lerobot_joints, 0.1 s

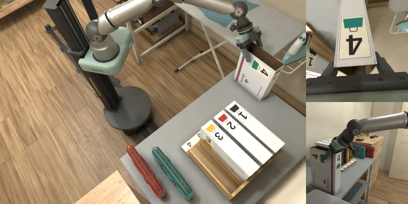R joints -25 62 -37 49 4 47 48, 839 43 230, 51 -38 -77, 60 80 0, 75. Torso joints 546. Base. Camera 714 -774 1142, -26 44 -86, 95 29 -13
{"j1.pos": -24.8, "j2.pos": 61.8, "j3.pos": -37.4, "j4.pos": 48.7, "j5.pos": 4.5, "j6.pos": 46.9, "j7.pos": 48.1, "grip.pos": 68, "t1.pos": 545.8, "forward.pos": 0.0, "left.pos": 0.0, "turn_left.pos": 0.0}

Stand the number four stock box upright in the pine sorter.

{"j1.pos": -25.1, "j2.pos": 61.7, "j3.pos": -37.5, "j4.pos": 49.1, "j5.pos": 4.4, "j6.pos": 46.8, "j7.pos": 48.2, "grip.pos": 68, "t1.pos": 545.8, "forward.pos": 0.0, "left.pos": 0.0, "turn_left.pos": 0.0}
